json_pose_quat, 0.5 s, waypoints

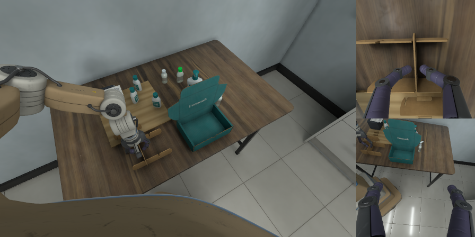R 271 -391 413, 52 44 -73, 69 -72 6, 126, tips 0 -74 146, 0 74 147. L 316 230 51, 2 -4 -100, -64 77 -4, 15, tips 0 16 146, 0 -16 147. Base. Head 12 57. Camera 82 12 730, 53 11 -84, 20 -98 0
{"right": {"position": [0.271, -0.391, 0.413], "rotation": [0.111, -0.860, -0.355, -0.349], "gripper": 0.126, "thumb": [0.000, -0.074, 0.146], "index": [0.000, 0.074, 0.147]}, "left": {"position": [0.316, 0.230, 0.051], "rotation": [0.005, -0.338, 0.941, -0.022], "gripper": 0.015, "thumb": [0.000, 0.016, 0.146], "index": [0.000, -0.016, 0.147]}, "base": [0.000, 0.000, 0.000], "head": [0.201, 0.999]}

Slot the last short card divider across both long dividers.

{"right": {"rotation": [0.110, -0.860, -0.356, -0.350]}, "left": {"position": [0.325, 0.240, 0.100], "rotation": [0.003, -0.205, 0.979, -0.018], "thumb": [0.000, 0.017, 0.146]}}
